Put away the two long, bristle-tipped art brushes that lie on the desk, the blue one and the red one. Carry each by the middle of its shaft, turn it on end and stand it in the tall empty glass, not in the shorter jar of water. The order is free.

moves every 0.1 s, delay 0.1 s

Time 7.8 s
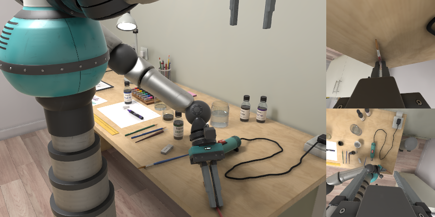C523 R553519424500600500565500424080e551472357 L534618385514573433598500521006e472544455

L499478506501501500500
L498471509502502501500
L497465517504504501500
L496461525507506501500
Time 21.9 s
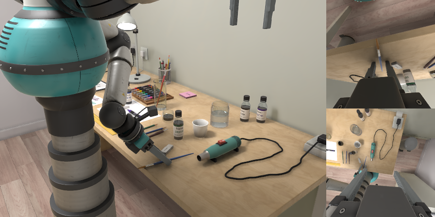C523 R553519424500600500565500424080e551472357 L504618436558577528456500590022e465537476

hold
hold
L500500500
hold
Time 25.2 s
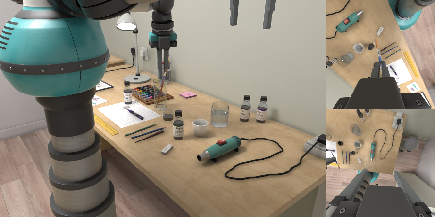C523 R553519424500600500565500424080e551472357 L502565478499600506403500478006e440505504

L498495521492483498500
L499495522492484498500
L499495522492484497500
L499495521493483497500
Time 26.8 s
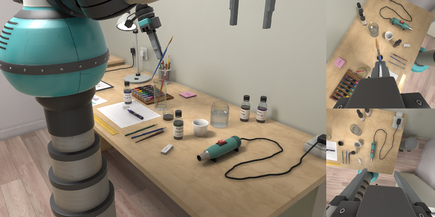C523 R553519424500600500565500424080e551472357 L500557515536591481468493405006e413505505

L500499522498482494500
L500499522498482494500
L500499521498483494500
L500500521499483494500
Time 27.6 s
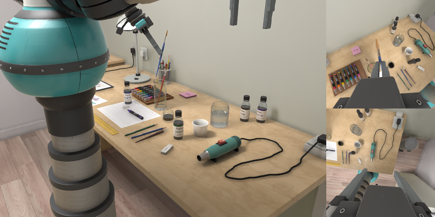C523 R553519424500600500565500424080e551472357 L500557534557582501518489402006e405505503

L499504522501489497500
L500505521500492498500
L501504516500496498500
L500503511501498499500
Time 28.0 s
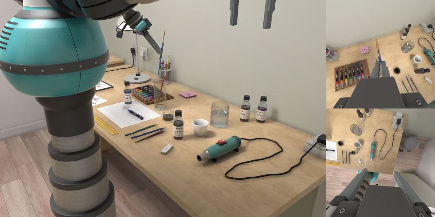C523 R553519424500600500565500424080e551472357 L500559543560579510532488406006e405506503

L500502505
hold
hold
hold
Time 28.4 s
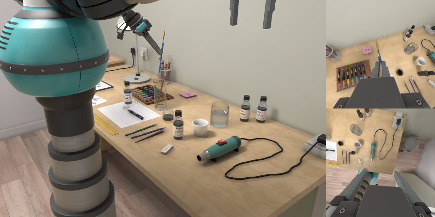C523 R553519424500600500565500424080e551472357 L500559545560579512533489406006e406506504

L500506499
L500513498499500499500
L500521496
L499528494
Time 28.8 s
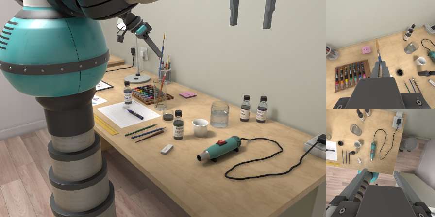C523 R553519424500600500565500424080e551472357 L500564544561578511533487406006e406508503

L499532494e502507499
L499532494
L500528495
L500525495
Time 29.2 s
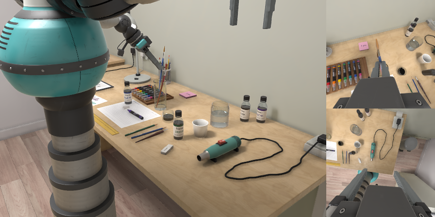C523 R553519424500600500565500424080e551472357 L500578541561578511533487406006e407512503

L499520497
L499516498
L500513497
L500511498
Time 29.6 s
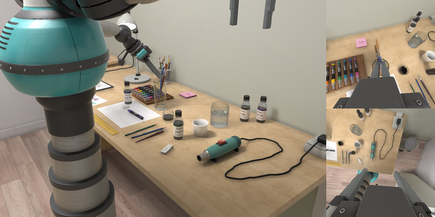C523 R553519424500600500565500424080e551472357 L500585540561578511533488406006e408515502

L499509499
L499506499500500500510
L500503499500501500506
hold
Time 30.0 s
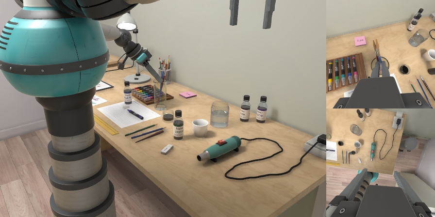C523 R553519424500600500565500424080e551472357 L500588540561578511533488406006e408516502

hold
hold
hold
hold
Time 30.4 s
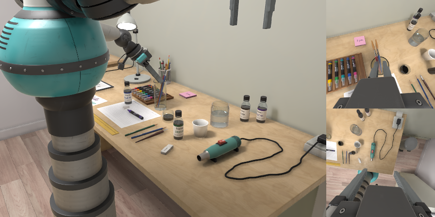C523 R553519424500600500565500424080e551472357 L500588540561578511532488406012e409516502

hold
L497495499
L494490499
L490483499
L487478498
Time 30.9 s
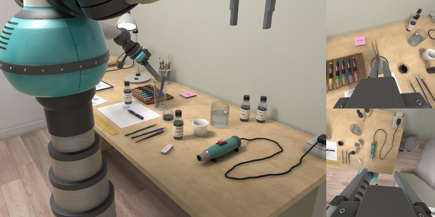C523 R553519424500600500565500424080e551472357 L498585539561578511532488406012e405514502

L481472497
L476469496500500500540
L472469495500500500540
L470470495500500500540
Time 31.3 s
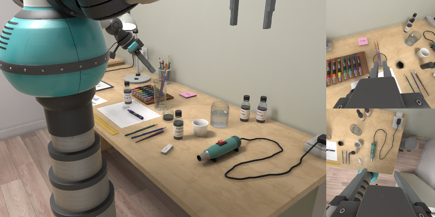C523 R553519424500600500565500424080e551472357 L489573538561578511533488406021e394505499

L470475495499500500540
L473480495499500500540
L478485496500500500537
L482489497
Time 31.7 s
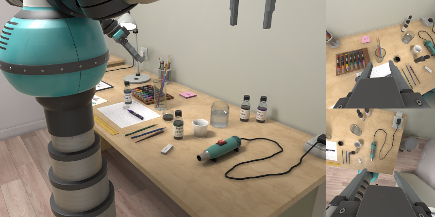C523 R553519424500600500565500424080e551472357 L477563536561578511533488406057e384496495

L487493497
L492496498
L496498499
hold
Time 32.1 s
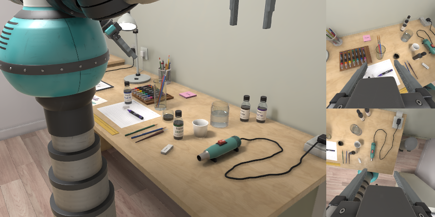C523 R553519424500600500565500424080e551472357 L472560534561578511533488406080e381493493

hold
hold
hold
hold
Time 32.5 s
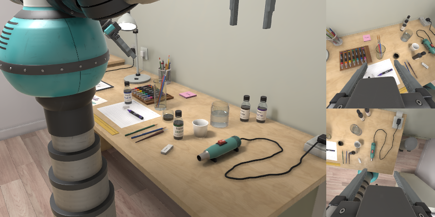C523 R553519424500600500565500424080e551472357 L471560534561578511533488406080e381492493

hold
hold
hold
hold
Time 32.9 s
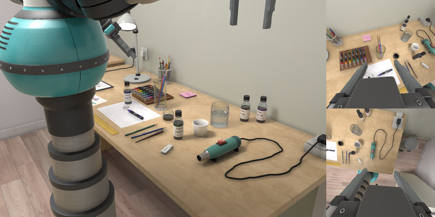C523 R553519424500600500565500424080e551472357 L471560535561578511533488406080e381493493

done
